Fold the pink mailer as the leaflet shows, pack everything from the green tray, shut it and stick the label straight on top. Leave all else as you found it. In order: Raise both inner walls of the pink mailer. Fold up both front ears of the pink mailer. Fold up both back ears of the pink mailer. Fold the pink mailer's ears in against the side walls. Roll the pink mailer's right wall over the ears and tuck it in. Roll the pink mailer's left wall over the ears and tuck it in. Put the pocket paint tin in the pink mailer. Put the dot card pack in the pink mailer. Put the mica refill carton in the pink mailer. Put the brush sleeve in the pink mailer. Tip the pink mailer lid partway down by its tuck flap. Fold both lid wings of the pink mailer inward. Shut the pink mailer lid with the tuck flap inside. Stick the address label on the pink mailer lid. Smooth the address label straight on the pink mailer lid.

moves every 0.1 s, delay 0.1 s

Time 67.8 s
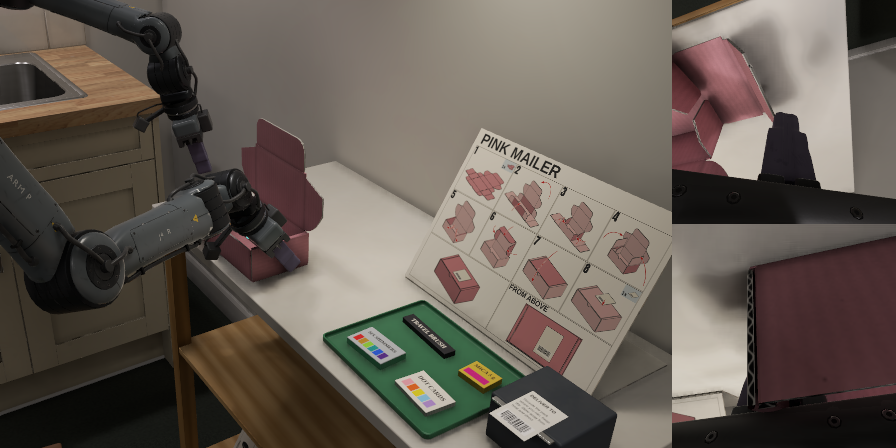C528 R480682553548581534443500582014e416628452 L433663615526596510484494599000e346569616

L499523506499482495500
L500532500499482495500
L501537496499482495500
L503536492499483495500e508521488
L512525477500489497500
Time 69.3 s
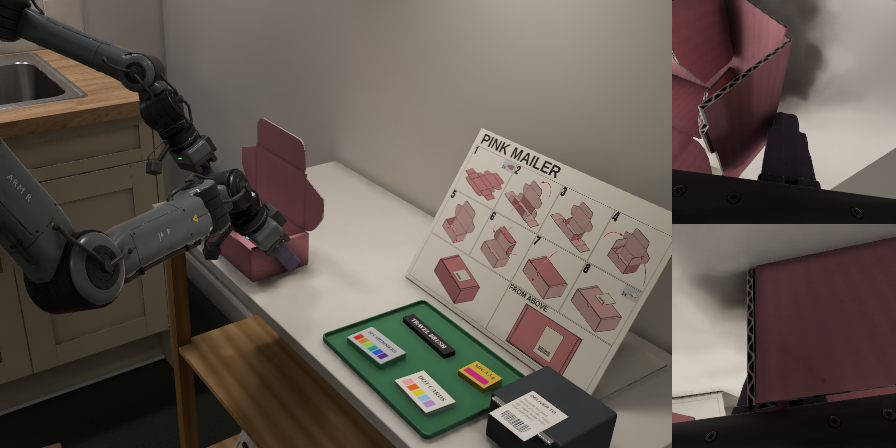C528 R480682553548581534443500582014e416628452 L442673607550587506444527579000e339583615

L510488478496497486540
L507493481496496485540
L504496486497496486522
R497513497501500497500 L507497482504496492500
L512499476511496498500e518506490
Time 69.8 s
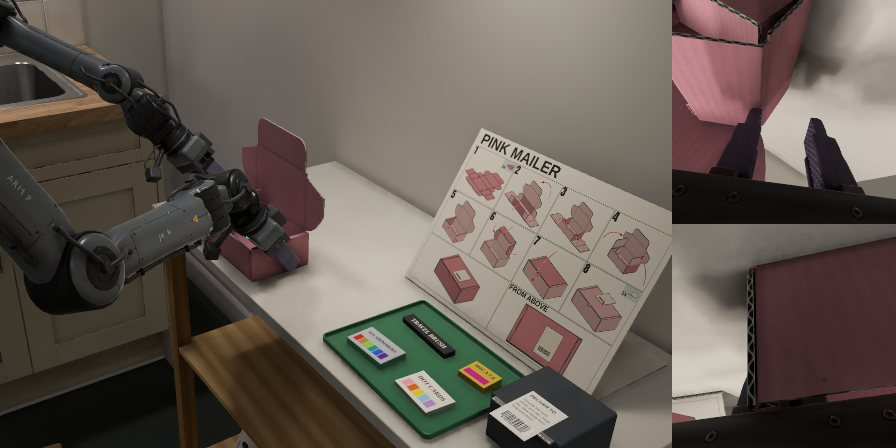C528 R480682553548581534443499582014e416628452 L447666598570571505449545573045e331588616

L509501480509498500500e518503491
L502501492
hold
hold
hold
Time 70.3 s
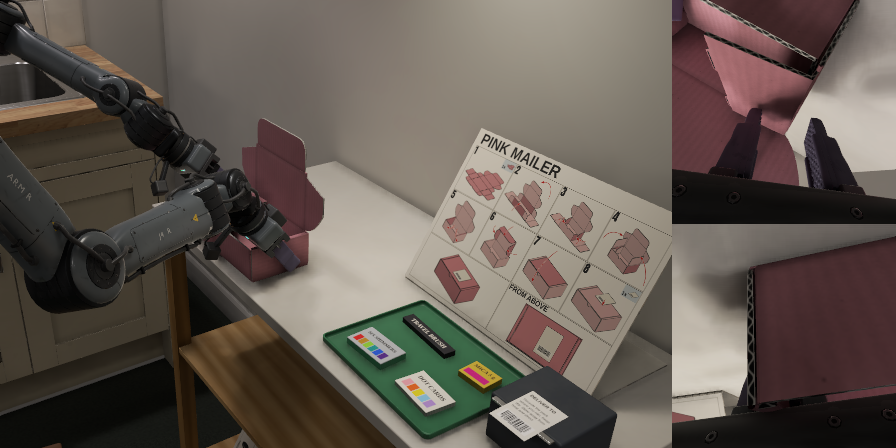C528 R480682553548581534443500582014e416628452 L452665591571569515447538576042e336590613

hold
hold
L498502500
L499503500
hold
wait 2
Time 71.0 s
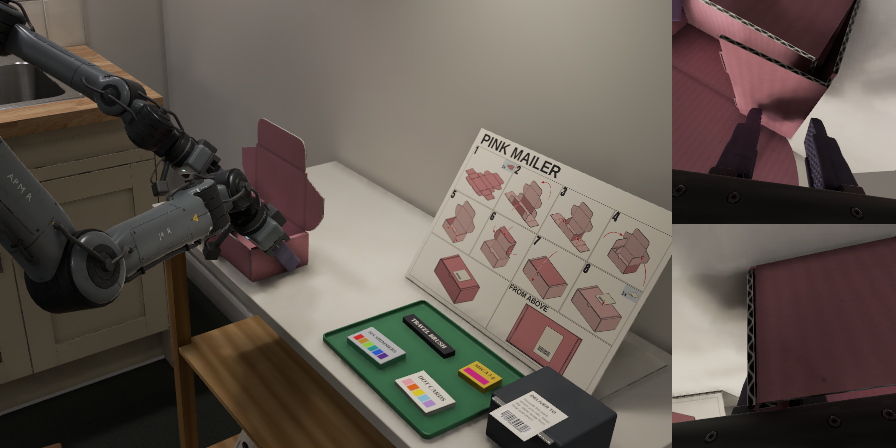C528 R480682553548581534443500582014e416628452 L452666592571569515447538576042e336590613

L500506497504500503500
L502511494508500505500
L502512493511500507500
L501511495513500508495
L500511497513500509500
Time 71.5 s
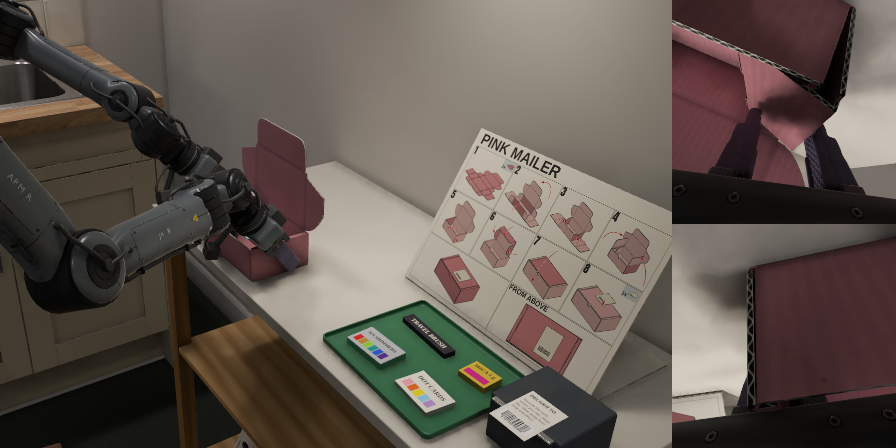C528 R480682553548581534443500582014e416628452 L453670590564573526444520581042e344591608

L498512498511500509492e521501487
L499517501508500510490
L500520502504500511500
L499518501501499507500
L497514501501500503487
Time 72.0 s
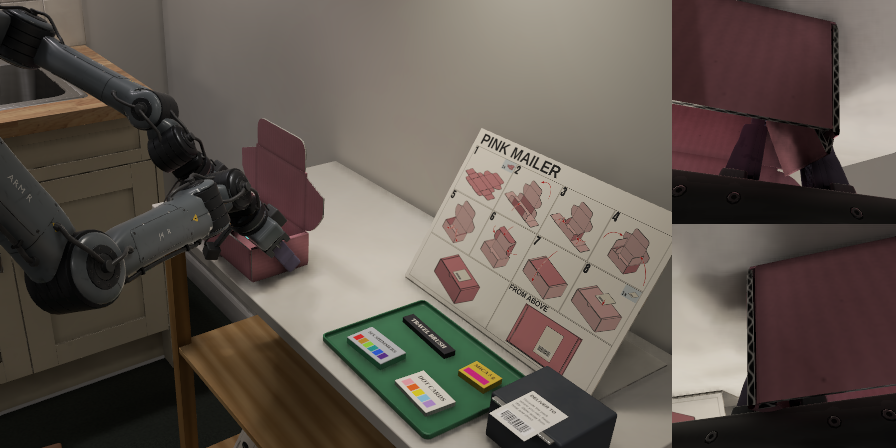C528 R480682553548581534443500582014e416628452 L454677590551578535443501582033e353593602

L495509503500500501500
L496506501499500500490
L495504502500500500490
L495502502
L495502502
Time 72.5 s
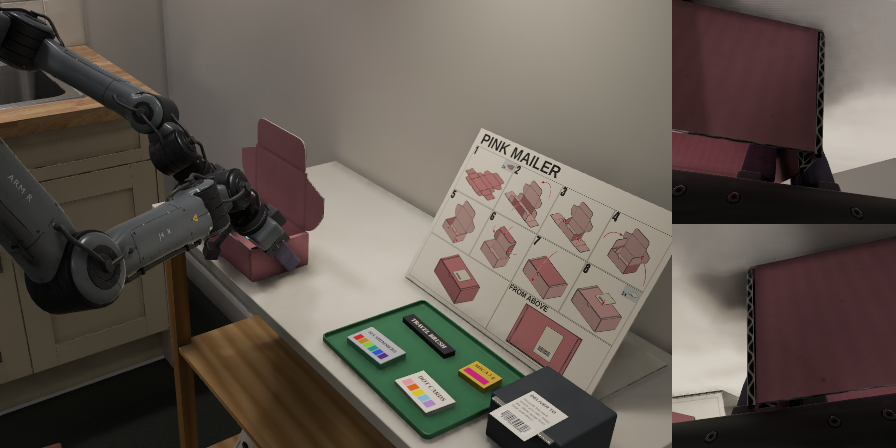C528 R480682553548581534443500582014e416628452 L453679592551579534443501582017e353594602

L496503502
L496507502501499501494
L496512501
L495517501
L495521499
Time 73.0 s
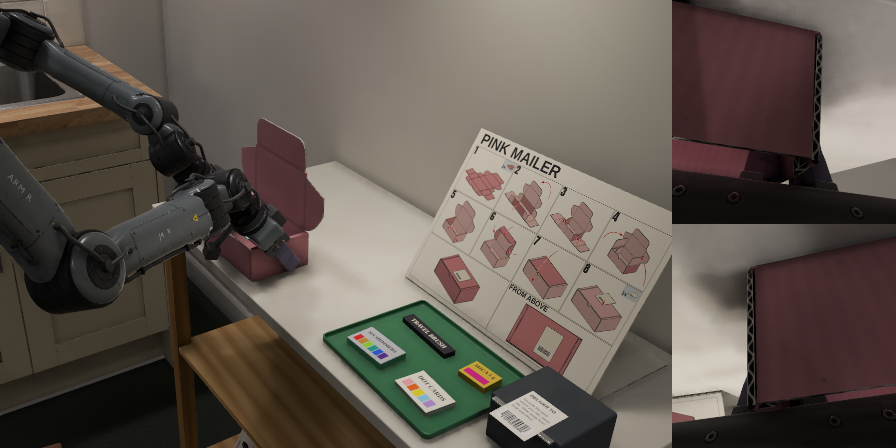C528 R480682553548581534443500582014e416628452 L453680592551579535442500582015e353594601

L494523499e502504495
L494525498500501499508
hold
hold
hold
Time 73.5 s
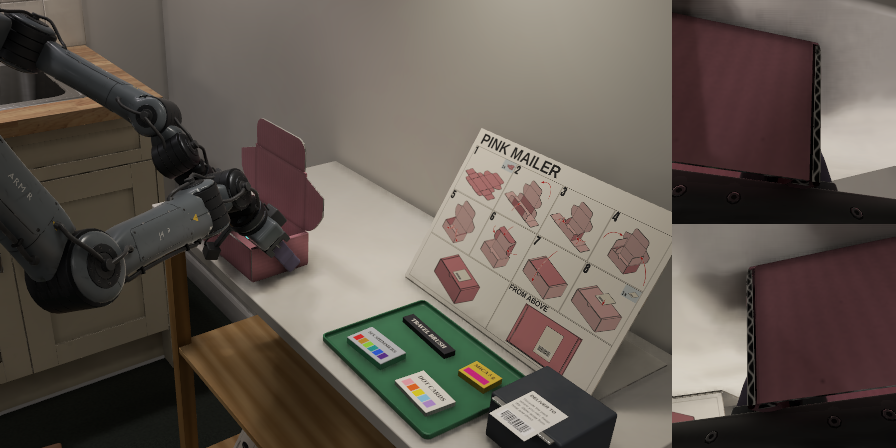C528 R480682554549581534443500582014e416628452 L453682592548581534442500582014e354595600

L495521499
hold
hold
hold
R497509497502500497514 L496517499502501497514
R497505497 L496513499
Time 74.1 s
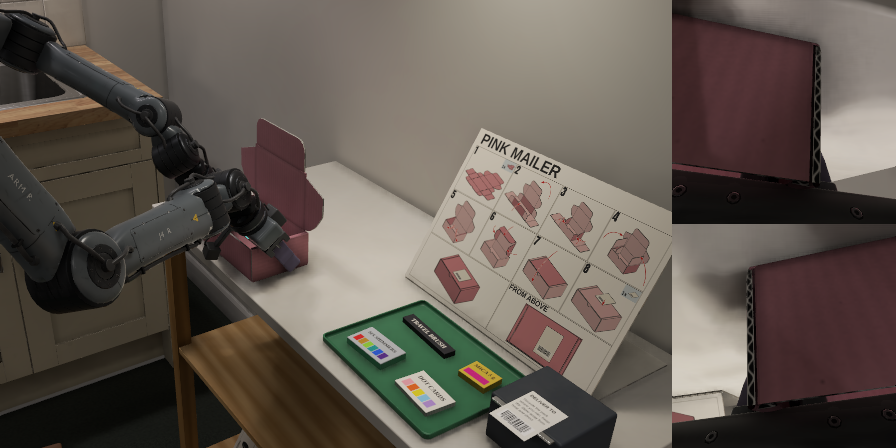C528 R480682554549581534443500582014e416628452 L453682592548581534442501582014e354595600

R497505498 L497512500
R497501498 L497510500
R496484497 L497499499
R495463496501500498503 L496486499
R498454495501498499500 L498473499e495489511
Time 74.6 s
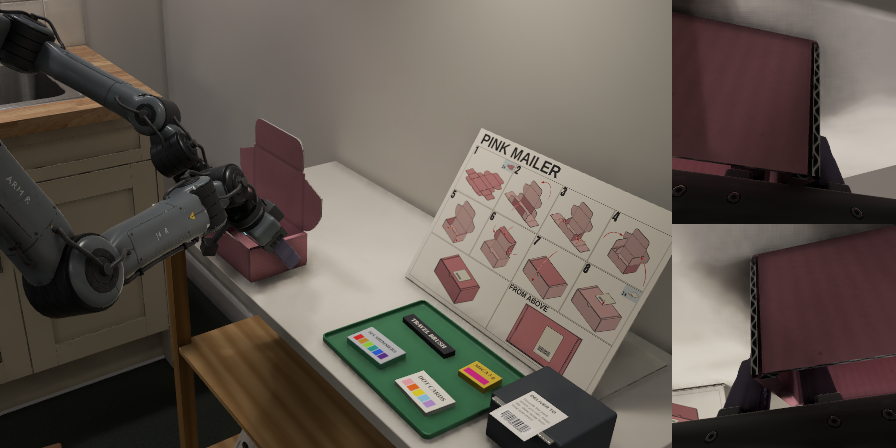C528 R479677552550580534443501582031e416628451 L451681591548581534443500582028e353595601

R502458493499496500510 L501466500e496487511
R505473487496491500500 L499467499e496490509
R505488482494486501510 L495470498e495492508
R506497479492484501500 L491471497e494492508
R507498479492484501509 L489474498
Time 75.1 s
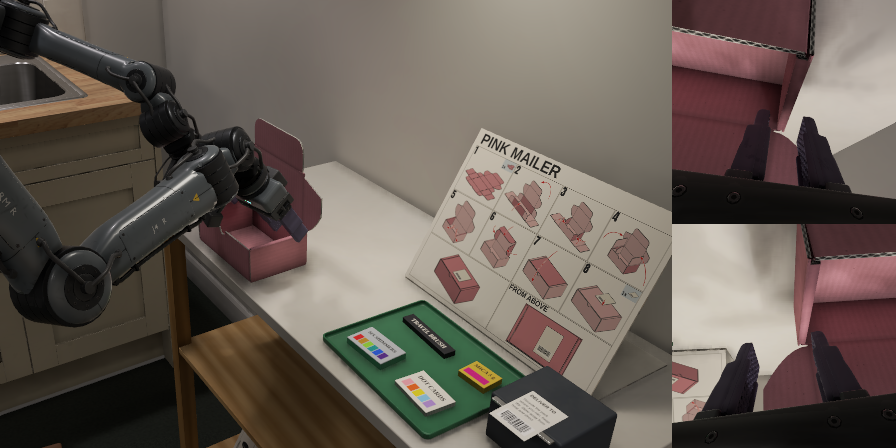C528 R480661546543582537430505571051e413630448 L450664591551579534443501582028e350590606

R509499478492484502500 L493485499
R509501477492484502504
R511502477492484502500 L500500499
R512503477492484502500e505494517
R512504477492484502500e510492516
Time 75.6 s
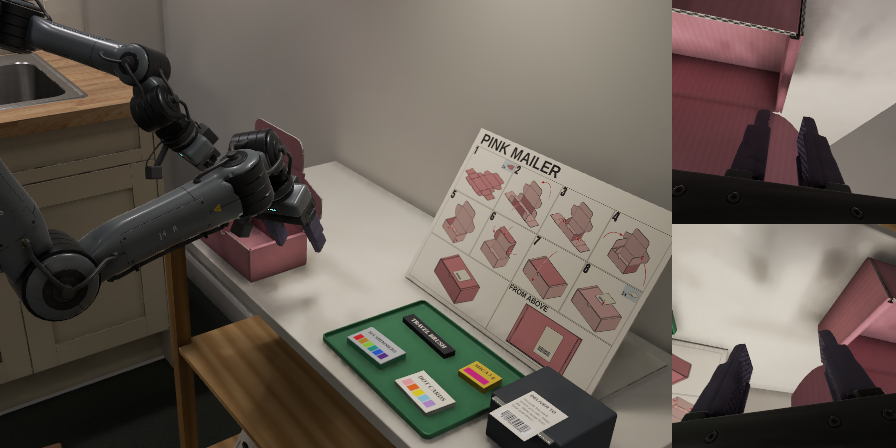C528 R486661533530589535411512545064e409631456 L447658590551579535443500582028e348588608

R513505476492484502500
R513507476492483502500
R514507477492483502500 L500501500
R515507476492484501500
R516507474492485501500e517490503
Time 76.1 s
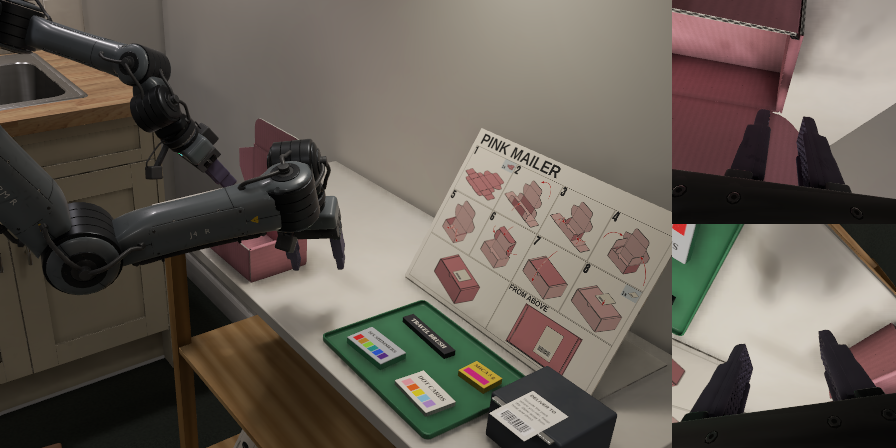C528 R494664521517594529402514512064e416626463 L447658590551579535443500582028e348588608

R515507474492484502500e514490503
R514507476492484502500e517489499
R515506476492484501500e521488493
R516507474492484501500e520489490
R516507474492484502500e521487488
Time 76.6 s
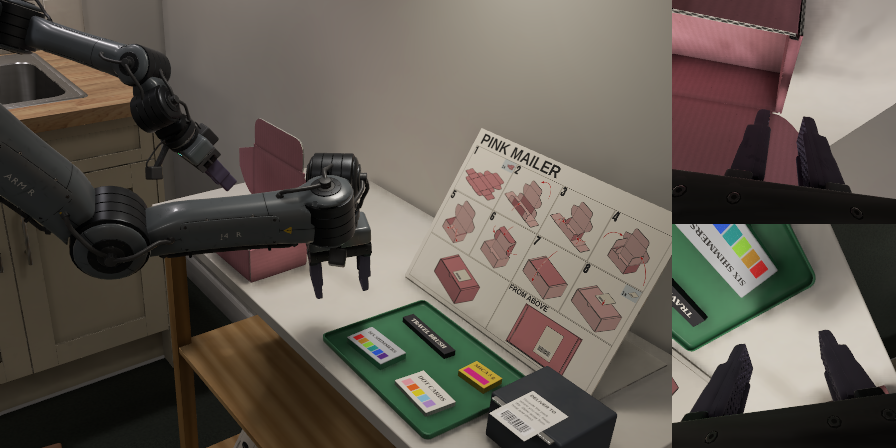C528 R504668506507598517403511476064e428618462 L447658590551579535443500582028e348588608

R515507475492484502500e523485485
R516506475492484501500
R516506475493484501500
R515506476493485501500
R513505479493487501500
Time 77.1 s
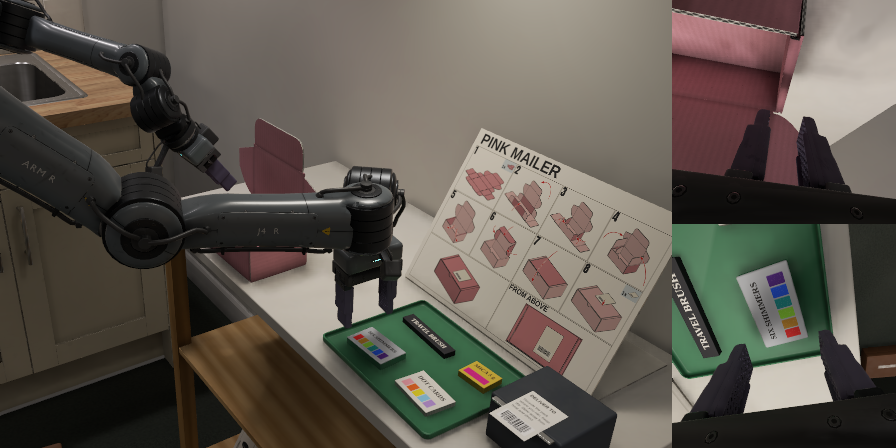C528 R512671494501600505414504450064e439611456 L447658590551579535443500582028e348588608

R508503487496492501500
hold
hold
hold
hold
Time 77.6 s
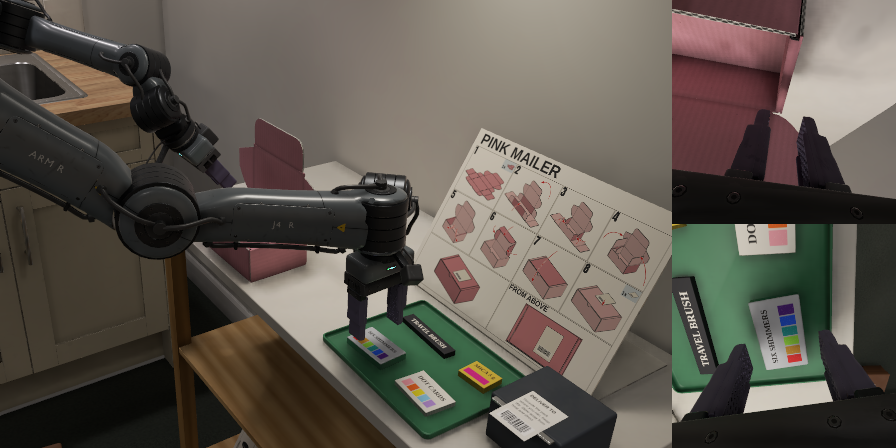C528 R515672489500600500419500441064e444606452 L447658590551579535443500582028e348588608

hold
R501500500 L501500500
R502499501 L502499500
R503499501
hold
R500500500
hold
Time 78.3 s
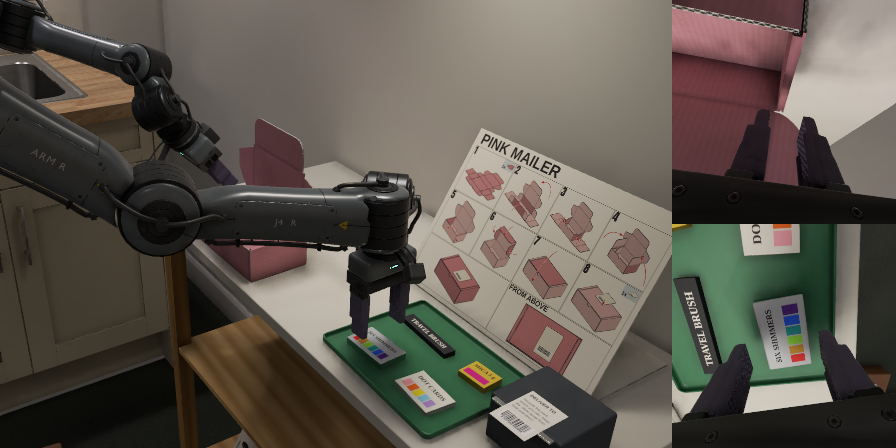C528 R516672490500600500419500441064e444605453 L448658590551579535443500582028e349588608

R500501500500500500497
R500511500
R499522499
R499526498500501500500
R500523499
R501514500
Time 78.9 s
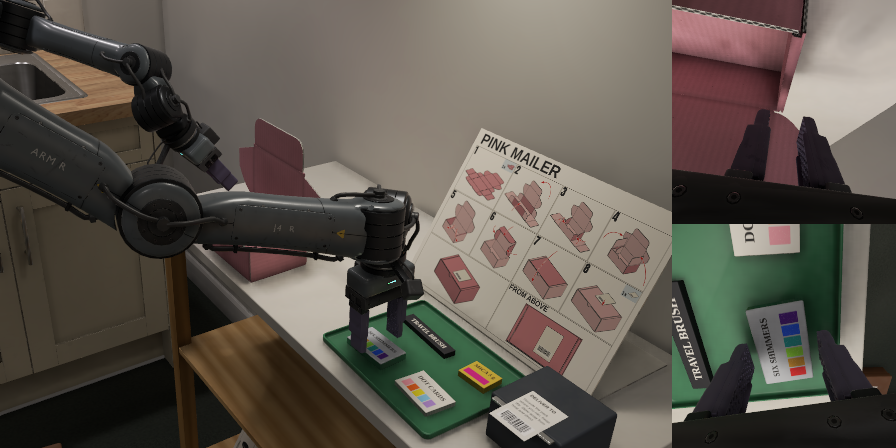C528 R516681489500600500419500442061e444605451 L448658590550579535443500582028e348588608

hold
hold
R500500500500500499497
R499500500500500500497
R499500500
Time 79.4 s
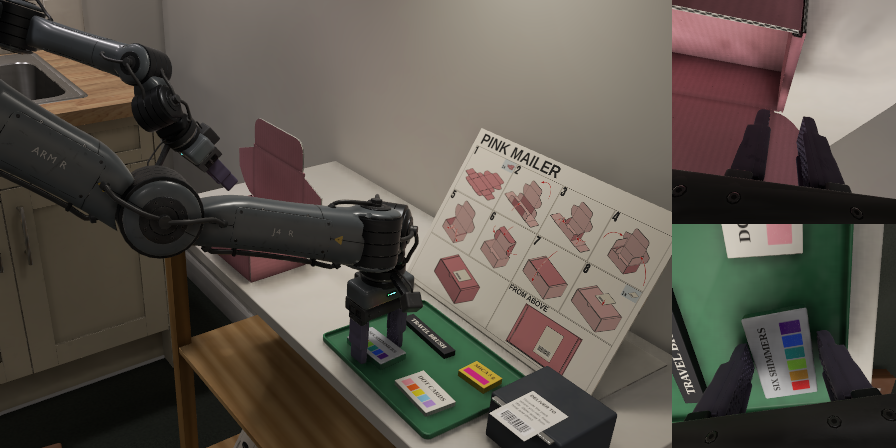C528 R516684489501600500419501442061e444606451 L448658590551579535443500582028e348588608

hold
R500500500500500500497
R500500500
R500500500500500500497
hold
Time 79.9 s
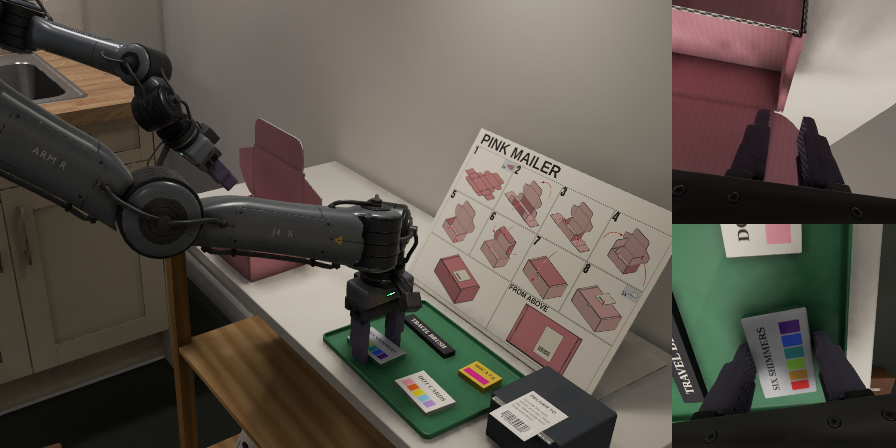C528 R516683489500600500419500442052e444606451 L448658590551579535443500582028e348588608

R500500500500500500497
hold
R500500500500500500497
R500500500500500500497
R500500500500500500497
R500500500500500500497
R500500500500500500497
R500499500500500500497
R497486502500501500497
R493469504500504500497
R488466506500509500497
R482473507500514500497e479518521
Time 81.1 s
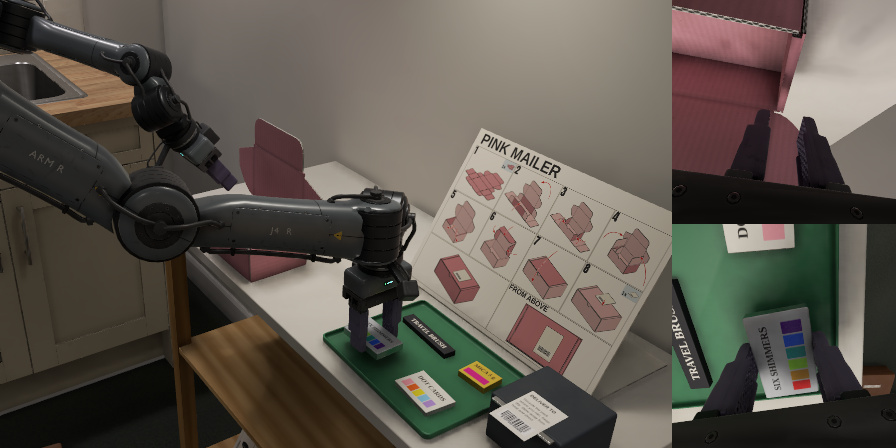C528 R514675490500600500416501446051e441608453 L448658590551579535443500582028e348588608

R478478508500516500497e469523530
R475480507500517501497e464523534
R475480507499518501497e466517534
R476480507499517501497e469513529
R484486505499512500497e480507517
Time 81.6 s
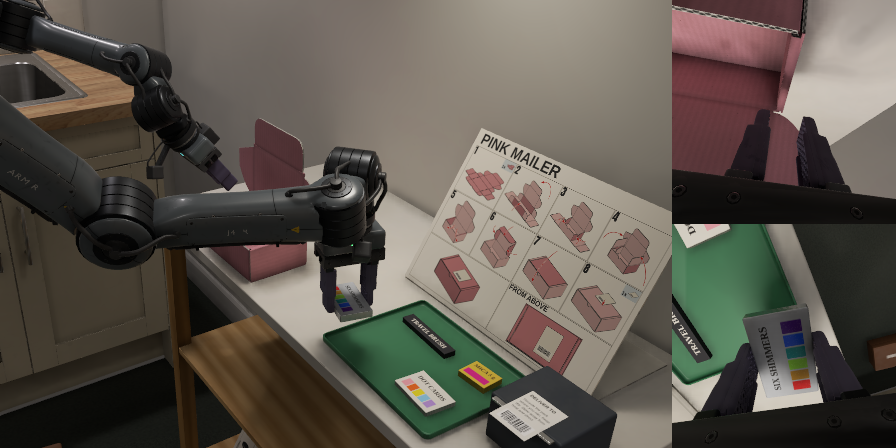C528 R503664494500600501404501471051e427618466 L447658590550579535443500582028e348588608

R493494502500505500497e492502506
R499499500500501500497
R500500500500500501497
R500500500500500501497
R500500500500500500497
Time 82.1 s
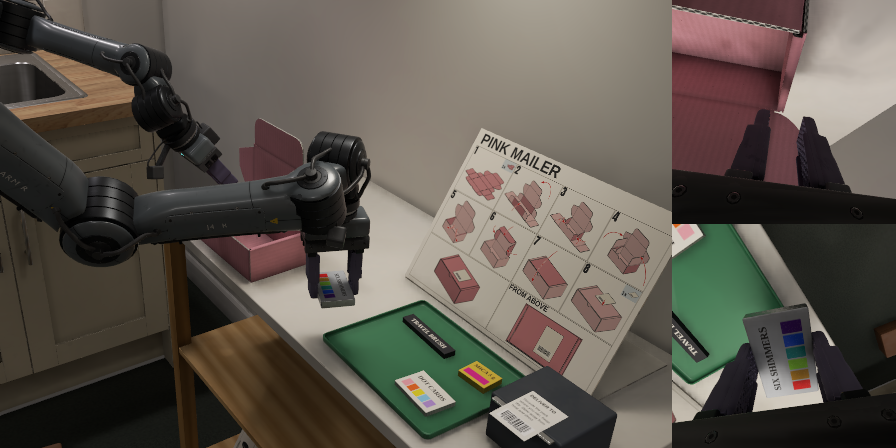C528 R498660495500600500402500481051e421619471 L448658590551579535443500582028e348588608

R500500500500500500497 B499496506
R500500500500500500497 B497489520
R501499499500500500497 B495479536
R500500499 B494471550
B494465560
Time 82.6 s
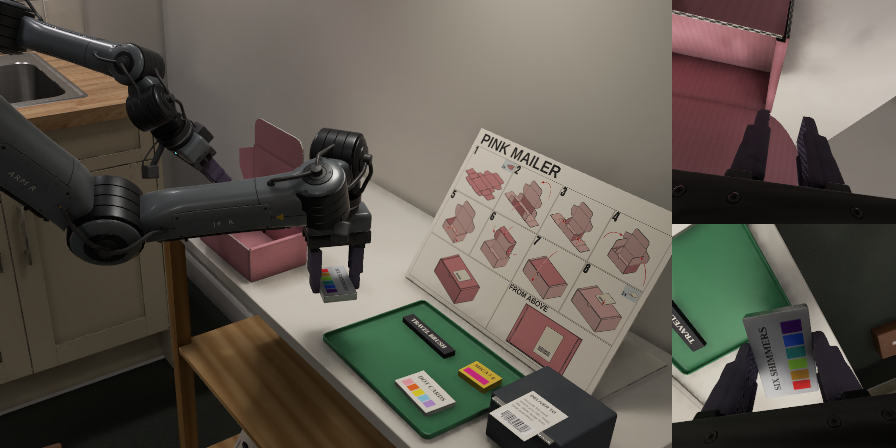C528 R499660500500600500403500476051e424619471 L443658592548579538438500579028e343588604

B494461566
B493460568
B493462565
B494466558
B495473548
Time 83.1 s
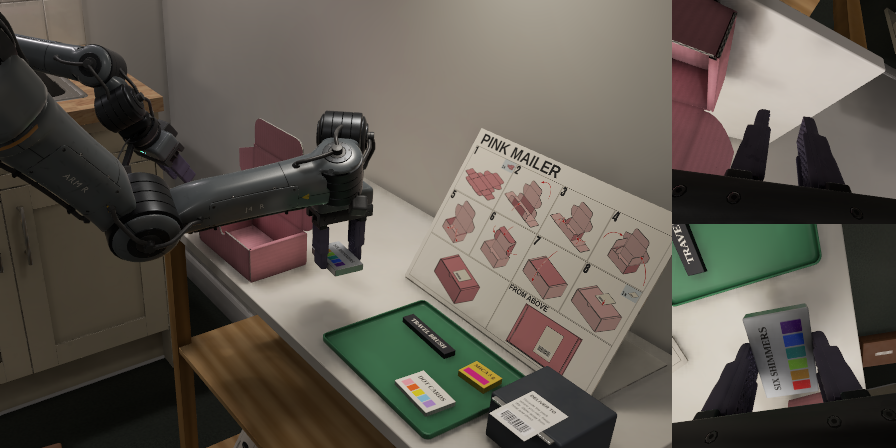C528 R500660522500600500413500451051e436619475 L421658596537579549420501560028e320588580

B496481534
B498490518
hold
hold
hold
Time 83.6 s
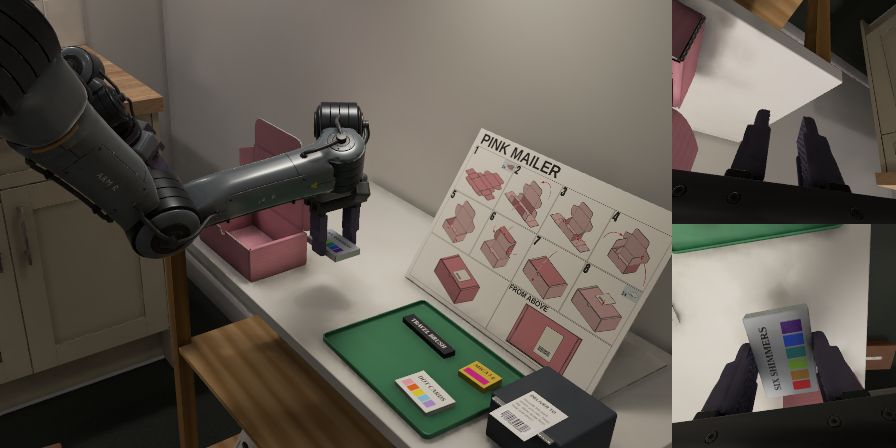C528 R499660530500600500418500443051e438619477 L414658597532579552415501552028e316588573

hold
R501500500500500499497
R501500500500500499497
R500500500500500500497
R500499500500500500497
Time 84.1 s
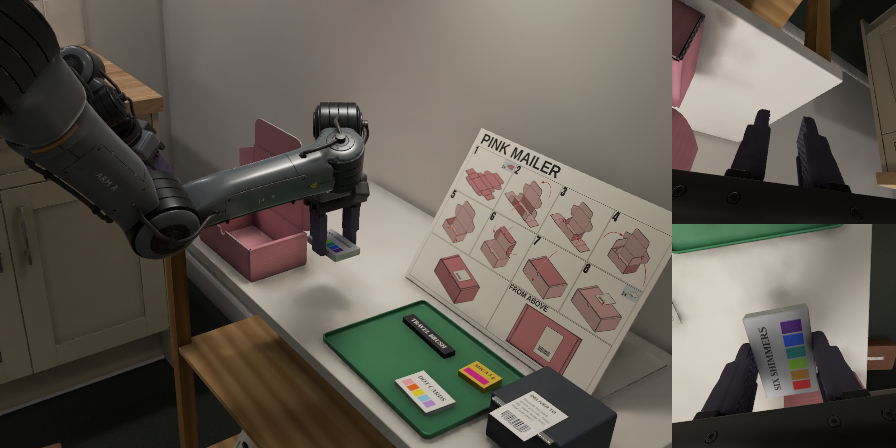C528 R499660530500600500417500444051e438620477 L414658597532579552415500552028e316588573

hold
hold
R500500500500499500497
R500500500500500500497
hold
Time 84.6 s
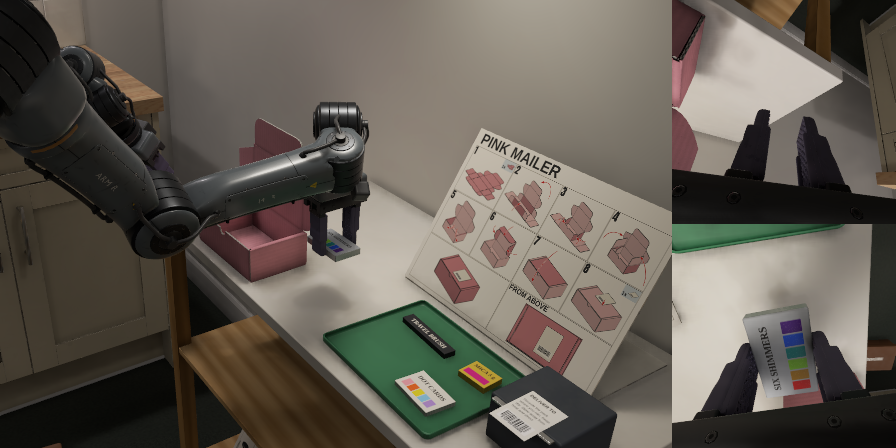C528 R499660530501600500418501443051e438619477 L414658597532579552415500552028e316588573

hold
R478499502500499500500e479509499
R457499506500499500497e462516495
R449500516500499501500e465513496
R457498526e479507497
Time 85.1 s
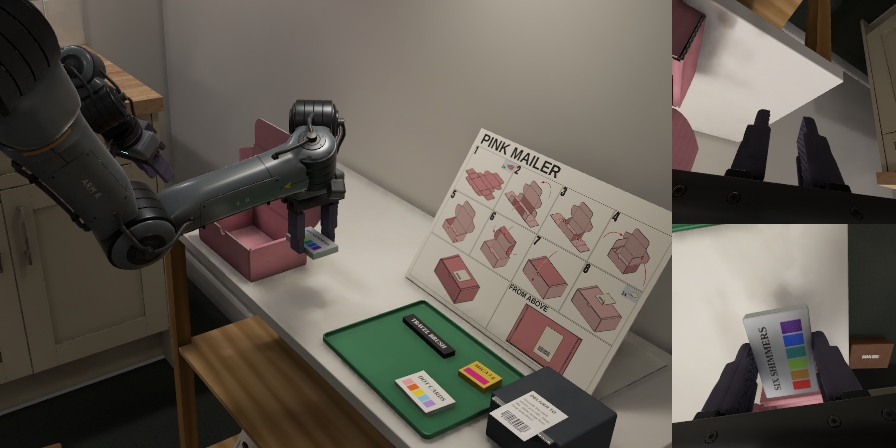C528 R487660531501600500418501443051e430623475 L414658597532579552415500552028e316588573

R465496536500499500500e493502500
R469497540e500496506
R471498543e504492512
R473500543e506491513
R479512537e510492509
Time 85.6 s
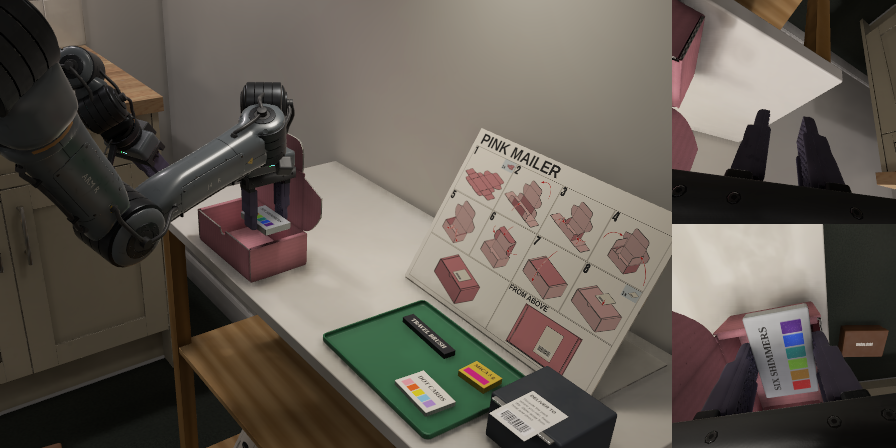C528 R466659554501600500419500442051e426622478 L414658597532579552415500552028e316588573

R485527529
R494539518
R502545508
R505542502
R504534501501500500510
